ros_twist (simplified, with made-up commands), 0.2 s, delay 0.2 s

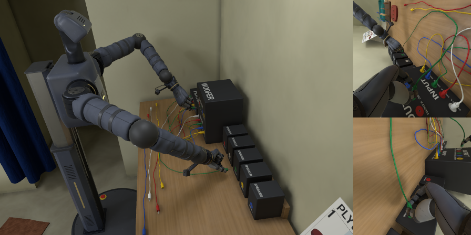R 629 -285 52, 70 -17 -70, 4 98 -20, 1, tips 15 35 124, 16 58 126, 6 44 65, -10 43 57, -22 41 52. L 562 103 181, 68 11 -72, 6 98 20, 0, tips 14 -36 124, 16 -60 126, 7 -44 65, -10 -42 57, -22 -42 52. Base. Camera 335 -1157 915, 10 84 -53, 98 -16 -7

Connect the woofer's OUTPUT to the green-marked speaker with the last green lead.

right_twist: {linear: {x: 0.039, y: -0.004, z: -0.004}, angular: {x: 0.00, y: 0.00, z: 0.00}}
right_gripper: {position: 0.000}
right_thumb: {thumb_x: 0.000, thumb_y: 0.000, thumb_z: 0.000}
right_index: {index_x: 0.000, index_y: 0.000, index_z: 0.000}
right_middle: {middle_x: 0.000, middle_y: 0.000, middle_z: 0.000}
right_ring: {ring_x: 0.000, ring_y: 0.000, ring_z: 0.000}
right_little: {little_x: 0.000, little_y: 0.000, little_z: 0.000}
left_twist: {linear: {x: 0.036, y: -0.001, z: -0.002}, angular: {x: 0.00, y: 0.00, z: 0.00}}
left_gripper: {position: 0.000}
left_thumb: {thumb_x: 0.000, thumb_y: 0.000, thumb_z: 0.000}
left_index: {index_x: 0.000, index_y: 0.000, index_z: 0.000}
left_middle: {middle_x: 0.000, middle_y: 0.000, middle_z: 0.000}
left_ring: {ring_x: 0.000, ring_y: 0.000, ring_z: 0.000}
left_little: {little_x: 0.000, little_y: 0.000, little_z: 0.000}
cmd_vel: {linear: {x: 0.000, y: 0.000}, angular: {z: 0.00}}
